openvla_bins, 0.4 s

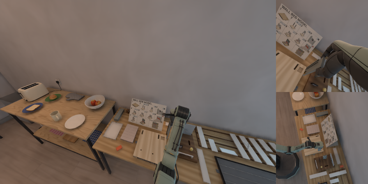R 281 246 773, 1 84 55, 30 -52 80, 26, tips 20 25 148, 21 86 150, 8 54 76, -14 52 67. Base. Head 31 33. Camera 957, 0 -84 -55

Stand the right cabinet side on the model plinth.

90 134 164 128 128 128 23 129 128 128 128 128 128 128 128 128 128 128 128 128 128 128 128 128
